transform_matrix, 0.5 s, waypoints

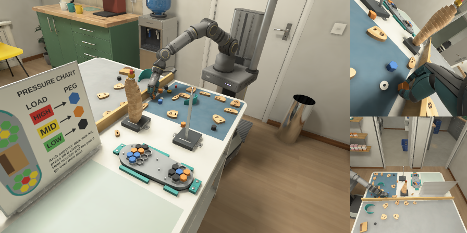R 668 -73 20, 0 0 -100, 98 18 0, 8, tips 13 24 104, 13 54 105, 5 36 60. Base. Camera 1371 636 596, -64 -50 -58, -65 76 7
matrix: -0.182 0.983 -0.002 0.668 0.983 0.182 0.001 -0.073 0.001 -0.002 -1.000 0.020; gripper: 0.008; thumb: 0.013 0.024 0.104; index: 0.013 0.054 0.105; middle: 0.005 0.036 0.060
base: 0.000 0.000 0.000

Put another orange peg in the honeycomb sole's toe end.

matrix: -0.187 0.982 -0.002 0.669 0.982 0.187 0.001 -0.072 0.001 -0.002 -1.000 0.035; gripper: 0.000; thumb: 0.014 0.034 0.102; index: 0.014 0.044 0.102; middle: 0.006 0.036 0.057
